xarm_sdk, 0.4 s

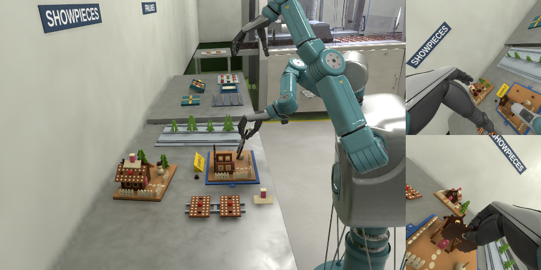R 527 -20 171, 40 9 -91, 90 18 41, 3, tips 15 37 124, 21 55 126, 5 56 125. L 496 9 524, 6 0 -100, -100 0 -6, 96, tips 15 12 123, 21 -106 124, 4 -106 125. Base. Camera 278 1209 711, 31 -87 -39, -95 -31 -6
right.set_servo_cartesian([527.4, -19.9, 170.7, 155.9, -0.3, 101.5])
right.set_gripper_position(26)
right.move_thumb(15.5, 37.4, 124.2)
right.move_index(20.6, 55.0, 125.6)
right.move_middle(4.8, 55.7, 125.2)
left.set_servo_cartesian([496.2, 9.4, 524.4, -176.5, 0.1, -90.0])
left.set_gripper_position(850)
left.move_thumb(15.2, 12.0, 123.1)
left.move_index(21.2, -105.7, 124.2)
left.move_middle(4.1, -106.2, 125.3)
base.move(0.0, 0.0, 0.0)

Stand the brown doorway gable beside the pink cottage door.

right.set_servo_cartesian([532.7, -8.2, 147.3, 155.1, 0.1, 104.8])
right.set_gripper_position(0)
right.move_thumb(18.4, 52.4, 119.2)
right.move_index(20.1, 44.7, 121.5)
right.move_middle(4.9, 51.1, 123.1)
left.set_servo_cartesian([496.0, 9.4, 524.6, -176.5, 0.1, -90.0])
